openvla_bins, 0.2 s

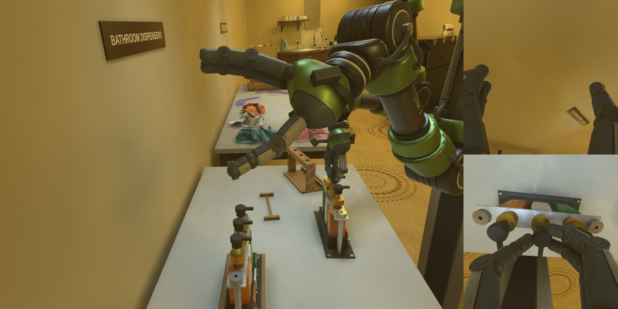R 316 63 980, 5 92 39, -9 -39 92, 15, tips 0 -16 144, 12 15 146, -12 15 146. L -8 -52 383, -97 21 -12, 24 91 -35, 126, tips 0 75 145, 12 -74 147, -12 -74 147. Base. Camera 653, -7 -93 -37

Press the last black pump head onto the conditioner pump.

128 132 130 128 128 128 0 128 128 128 128 128 128 128 128 128 128 128 128 128 128 128 255 128 128 128 128 128 128 128 128 128 128 128 128
